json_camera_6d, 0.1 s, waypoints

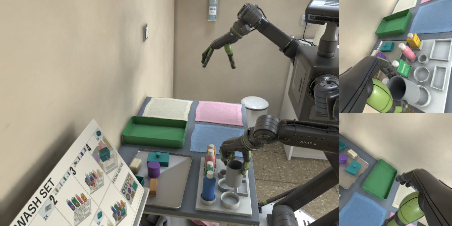R 202 -196 1269, -1 88 47, -99 -9 15, 96, tips 15 -12 123, 21 106 124, 4 106 125, -13 107 122, -28 104 102. L 217 174 1030, -1 88 47, 61 38 -70, 49, tips 15 -10 124, 24 -73 125, 7 -74 125, -10 -43 56, -22 -42 51. Base. Camera 818, 1 -88 -47
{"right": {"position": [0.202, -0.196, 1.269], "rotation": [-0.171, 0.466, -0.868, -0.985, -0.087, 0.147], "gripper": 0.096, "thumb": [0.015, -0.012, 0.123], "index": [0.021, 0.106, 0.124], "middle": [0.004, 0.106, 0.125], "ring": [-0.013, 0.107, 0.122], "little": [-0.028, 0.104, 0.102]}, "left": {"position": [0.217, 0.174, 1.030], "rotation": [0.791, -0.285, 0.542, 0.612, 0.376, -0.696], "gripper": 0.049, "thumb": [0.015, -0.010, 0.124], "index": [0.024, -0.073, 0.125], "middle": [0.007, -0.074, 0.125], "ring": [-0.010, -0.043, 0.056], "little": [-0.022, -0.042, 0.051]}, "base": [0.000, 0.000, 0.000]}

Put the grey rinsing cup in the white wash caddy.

{"right": {"position": [0.202, -0.196, 1.269], "rotation": [-0.171, 0.465, -0.869, -0.985, -0.088, 0.147], "gripper": 0.096, "thumb": [0.015, -0.012, 0.123], "index": [0.021, 0.106, 0.124], "middle": [0.004, 0.106, 0.125], "ring": [-0.013, 0.107, 0.122], "little": [-0.028, 0.104, 0.102]}, "left": {"position": [0.215, 0.201, 1.046], "rotation": [0.802, -0.278, 0.530, 0.598, 0.385, -0.703], "gripper": 0.034, "thumb": [0.016, -0.026, 0.123], "index": [0.023, -0.065, 0.123], "middle": [0.006, -0.067, 0.123], "ring": [-0.010, -0.041, 0.057], "little": [-0.021, -0.042, 0.051]}, "base": [0.000, 0.000, 0.000]}
